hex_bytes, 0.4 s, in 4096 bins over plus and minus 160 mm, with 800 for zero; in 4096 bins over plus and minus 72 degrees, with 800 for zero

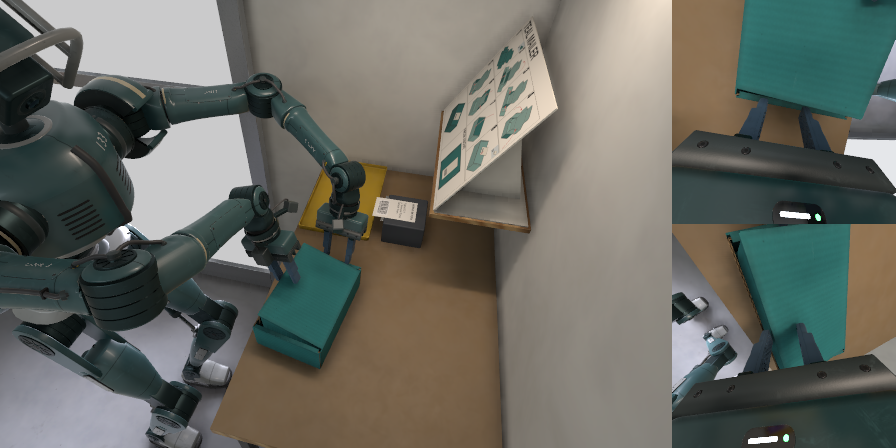R -110 719 538, 27 96 -12, 87 -30 -38, 35. L 3 753 626, -11 96 -24, -92 0 39, 45. Base. Camera 1637, 0 72 70, 100 0 0

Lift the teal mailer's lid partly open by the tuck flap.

8048187E28298027FEAF180080080080080080097E800800800
